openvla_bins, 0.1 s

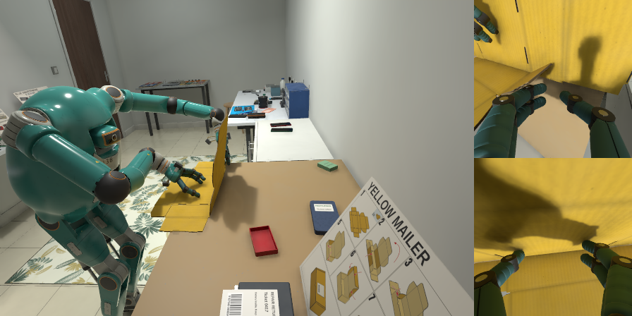R -156 117 1114, 82 52 24, 4 -47 88, 88, tips 0 -53 145, 12 52 146, -12 51 147. L -47 16 1293, 21 96 -19, 21 14 97, 20, tips 0 19 146, 12 -18 146, -12 -18 146. Base. Camera 1357, -7 -92 -39

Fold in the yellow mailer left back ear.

128 128 128 128 128 128 148 128 128 128 128 128 128 128 128 128 115 132 121 130 127 136 40 128 128 128 128 128 128 128 128 128 128 128 128
